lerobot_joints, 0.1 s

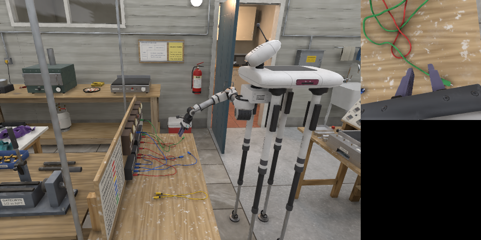R joints 99 98 -112 112 -93 41 7, 647 -309 71, 43 6 -90, 13 -99 -1, 32. Torso joints 674. Base. Camera 806 1383 889, -9 -92 -37, -100 9 1
{"j1.pos": 98.5, "j2.pos": 98.2, "j3.pos": -111.5, "j4.pos": 112.3, "j5.pos": -93.2, "j6.pos": 41.4, "j7.pos": 6.7, "grip.pos": 29, "t1.pos": 673.8, "forward.pos": 0.0, "left.pos": 0.0, "turn_left.pos": 0.0}

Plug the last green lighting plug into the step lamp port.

{"j1.pos": 98.6, "j2.pos": 98.5, "j3.pos": -112.2, "j4.pos": 116.2, "j5.pos": -107.1, "j6.pos": 41.9, "j7.pos": 33.2, "grip.pos": 29, "t1.pos": 674.3, "forward.pos": 0.1, "left.pos": 0.0, "turn_left.pos": 0.0}
